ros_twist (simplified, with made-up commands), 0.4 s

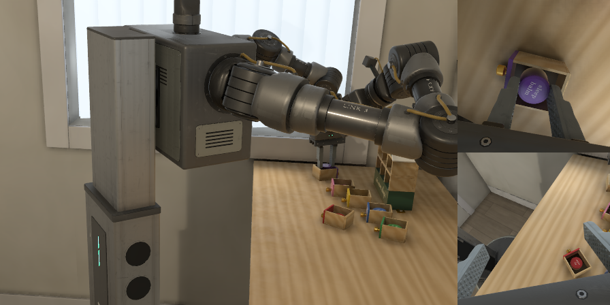R 392 -176 329, -10 78 -62, 99 12 -1, 110. L 667 168 51, 5 -1 -100, -97 22 -5, 33. Base. Camera -557 -1207 693, 49 81 -32, 86 -51 4

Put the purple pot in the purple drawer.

right_twist: {linear: {x: 0.000, y: 0.000, z: 0.000}, angular: {x: 0.00, y: 0.00, z: 0.00}}
right_gripper: {position: 0.110}
left_twist: {linear: {x: 0.002, y: -0.001, z: -0.017}, angular: {x: 0.02, y: 0.12, z: 0.00}}
left_gripper: {position: 0.000}
cmd_vel: {linear: {x: 0.000, y: 0.000}, angular: {z: 0.000}}
